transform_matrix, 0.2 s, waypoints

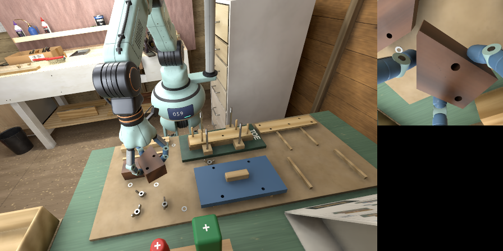R 545 -127 134, 0 0 -100, 87 49 0, 59, tips 0 -33 145, 36 20 146, -32 18 146. Base. Camera 918 -15 522, -79 4 -61, 14 98 -11
matrix: -0.492 0.870 0.004 0.545 0.870 0.492 -0.002 -0.127 -0.004 0.003 -1.000 0.134; gripper: 0.059; thumb: 0.000 -0.033 0.145; index: 0.036 0.020 0.146; middle: -0.032 0.018 0.146
base: 0.000 0.000 0.000

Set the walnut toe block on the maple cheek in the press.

matrix: -0.629 0.777 -0.002 0.526 0.777 0.629 0.004 -0.080 0.005 0.001 -1.000 0.149; gripper: 0.044; thumb: 0.000 -0.028 0.143; index: 0.016 0.013 0.141; middle: -0.013 0.016 0.141
